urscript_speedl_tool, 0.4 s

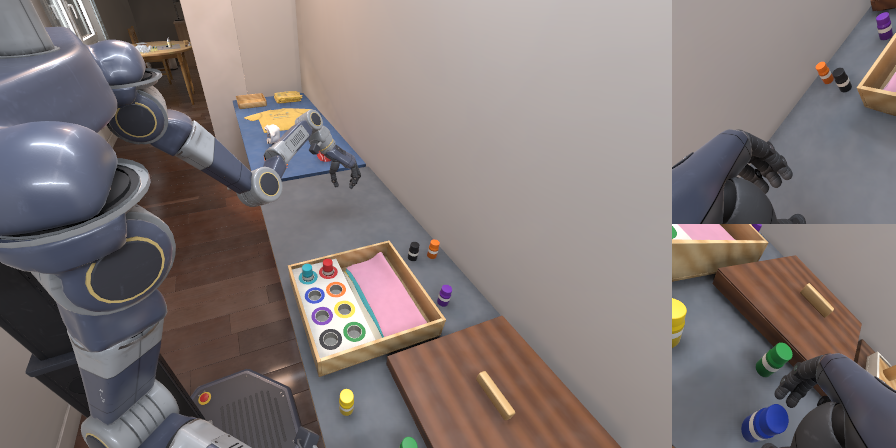R 71 683 126, 0 100 0, 85 0 52, 44, tips 15 17 124, 24 76 125, 6 76 125, -10 40 66, -21 39 60. L 24 573 935, 0 100 0, -100 0 6, 36, tips 15 -22 124, 21 -72 125, 4 -72 125, -13 -72 122, -27 -74 109. Base. Camera 750, 0 63 78, 100 1 0

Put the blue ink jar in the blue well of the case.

speedl(in_tool([-0.001, 0.000, 0.016, 0.00, 0.00, 0.00]), a=5) # right
rq_move(138) # right
set_thumb([0.000, 0.000, 0.000]) # right
set_index([0.000, 0.000, 0.000]) # right
set_middle([0.000, 0.000, 0.000]) # right
set_ring([0.000, 0.000, 0.000]) # right
set_little([0.000, 0.000, 0.000]) # right
speedl(in_tool([0.000, 0.000, 0.000, 0.00, 0.00, 0.00]), a=5) # left
rq_move(160) # left
set_thumb([0.000, 0.000, 0.000]) # left
set_index([0.000, 0.000, 0.000]) # left
set_middle([0.000, 0.000, 0.000]) # left
set_ring([0.000, 0.000, 0.000]) # left
set_little([0.000, 0.000, 0.000]) # left
set_base([0.000, 0.000, 0.000])
